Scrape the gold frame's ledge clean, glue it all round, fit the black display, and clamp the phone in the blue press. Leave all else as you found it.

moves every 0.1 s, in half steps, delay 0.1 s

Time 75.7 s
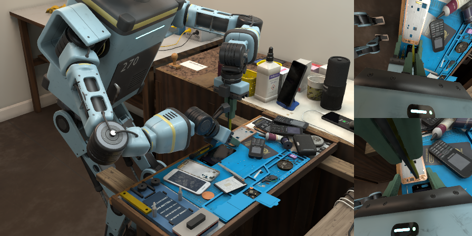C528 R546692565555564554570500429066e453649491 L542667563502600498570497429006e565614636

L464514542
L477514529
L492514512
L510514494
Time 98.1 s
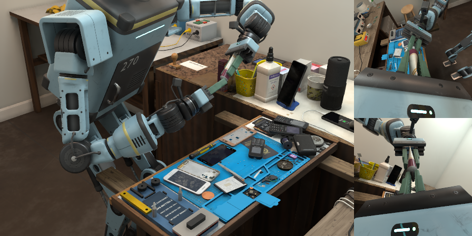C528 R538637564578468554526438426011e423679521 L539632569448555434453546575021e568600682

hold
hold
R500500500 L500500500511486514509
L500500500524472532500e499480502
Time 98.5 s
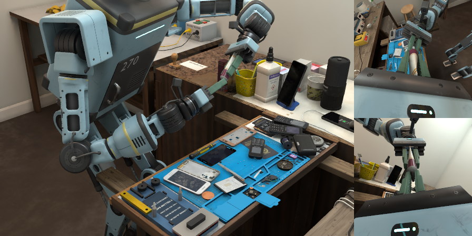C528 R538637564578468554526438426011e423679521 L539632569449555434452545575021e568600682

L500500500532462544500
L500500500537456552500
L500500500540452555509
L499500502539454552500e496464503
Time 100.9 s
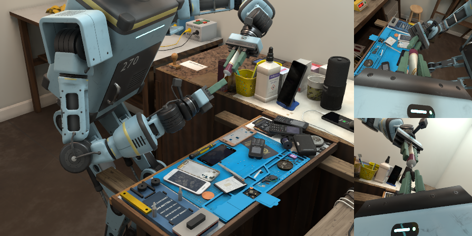C528 R538637564578468554526438426011e423679521 L541629573449554433423507564022e566595686

L503498504472532462500
L501498503476528468500
L502496501481522475500
L502498501487516480500
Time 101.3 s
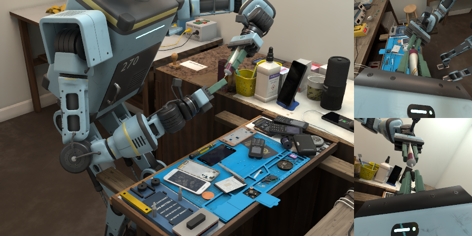C528 R538637564578468554526438426011e423679521 L542629573449555434444538574022e566598687

L500500500491512487500
hold
hold
L500498500500500500500
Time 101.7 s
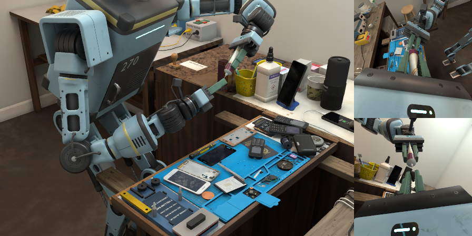C528 R538637564578468554526438426011e423679521 L542629573449555434453546575022e567599687

hold
R498500499 L500500500499500497500
R488506492499500502500 L501504503498504495500
R480516486499500506500 L504508506495508487500
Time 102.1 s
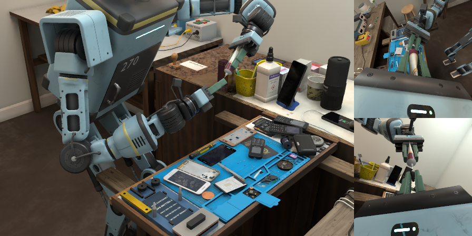C528 R538637563578468554526438426011e423679521 L542629574449555434454547575022e567599687

R487530489500500518500e478470445 L507516508494514477500e498496504
R498538495499500529500e496446404 L506520510490518471500e498496504
R504536497498498530500e507446412 L509520509490518471500
R504530500498498526500e507474459 L506518510492518471500
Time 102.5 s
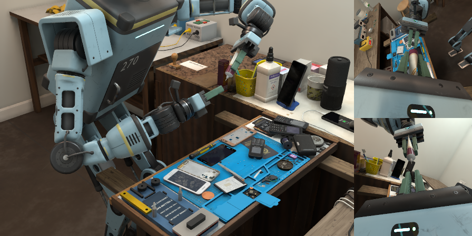C528 R535643562582480554535442426011e420673510 L543632575452560436471558576022e566599687

R505526503499498524500e503504504 L506516510491516473500
R507528504498500526500e502520528 L506516510491516473500
R510540503498500537500 L510524512489524463500
R512556503498498550500 L511530514486532451500
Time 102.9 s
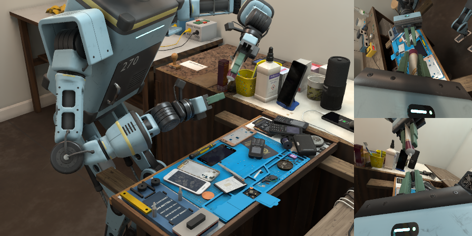C528 R537649562583497555546449427011e421672507 L545636577457565438495567574022e566600688

R513564502497498556500 L510536516486538446500
R510562503497500556500 L510534516488540447500
R510562503497500556500e551494496 L509536513490542448500
R507562504497498556500e559484484 L507534512491544446500
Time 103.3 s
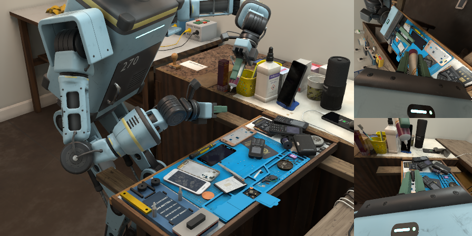C528 R539662563577531556563471428011e427675512 L547643581467574441541567561022e566601690

R507558504496498554500e558484486 L506534510494544448500
R506556505497500547500e555488496 L506534510496544449500
R511552510499500535500 L503536508495546451500e503496490
R513548515498498521500 L501534507497548452500
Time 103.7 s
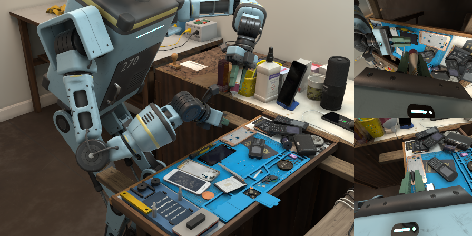C528 R541675564561557555570495428011e439672510 L549651583478582447580546537022e566602689

R516542517499498511500 L500532504501550452500
R518538518 L498534504503548453500
R518534518 L497534501504550455500
R514530516 L496534500506550456500e508496475
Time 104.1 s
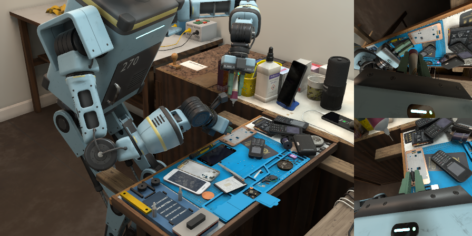C528 R545684567556561556571500429011e444673513 L548658584490587453599513503022e567602686

R509518509 L494534499508552457500e509492473
L494532499509552458500e508494466
L492534498510552461500e507496459
L491532496512550461500
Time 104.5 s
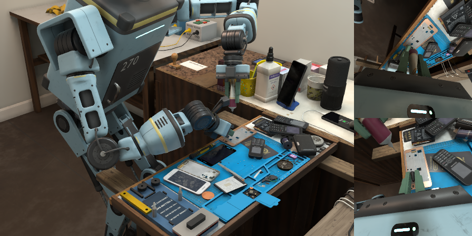C528 R546687569556561556571500429011e445673515 L547665583501591459592483465022e568601679

L491532496510544465500
L492532494509536473500
L492536494507526481500
L492538494503516488500
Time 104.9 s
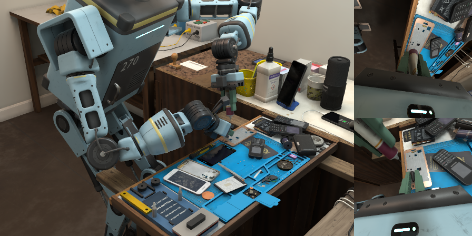C528 R546687569556561556571500429011e445673515 L545673582511593464571468437022e570601671

L492538494501508494500
L492532494501502498500
L495520496
hold
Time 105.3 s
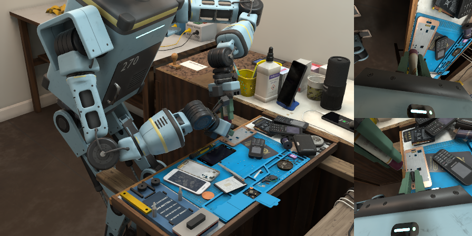C528 R546687569556561556570500429011e445673515 L543680581512593465566466433022e570606666

hold
hold
R500506500
R498512499500502500500
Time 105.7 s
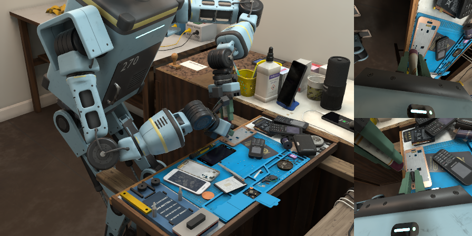C528 R546687569556561556571500429011e445673515 L544681581512593465566466433022e570606666

R498516499
R498516499 L500502500
R498516499500502500500 L500508500
R498514499 L499516497
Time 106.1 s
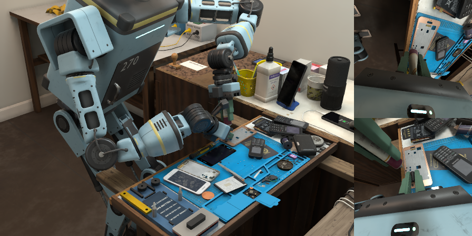C528 R546690569557561555570500428011e443674516 L544681581513593465566466433022e570606666

R498508499 L499516497
L500514500
hold
L500504500500500500509
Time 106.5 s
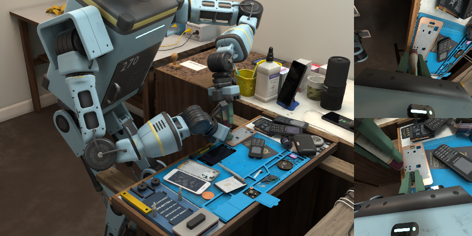C528 R546691569558561555569500428011e442674516 L544684581513593465566466433022e570608665

hold
hold
hold
hold
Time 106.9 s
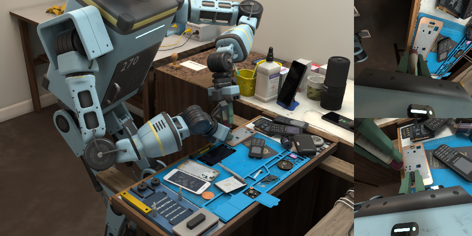C528 R546691569558561555569500428011e442674516 L544684581513593464566465433023e570608665

L499504502500500500507
hold
L502504505
L506504510e499494506
